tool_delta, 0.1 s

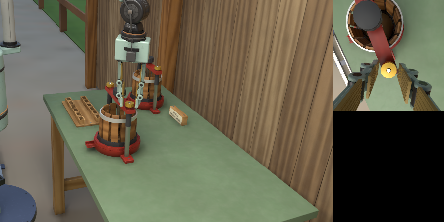R -87 572 1369, 0 100 0, 100 0 -3, 43. Base. Camera 832, 4 40 91, 100 -9 0

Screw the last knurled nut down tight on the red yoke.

R500500500499500460500 B500500500
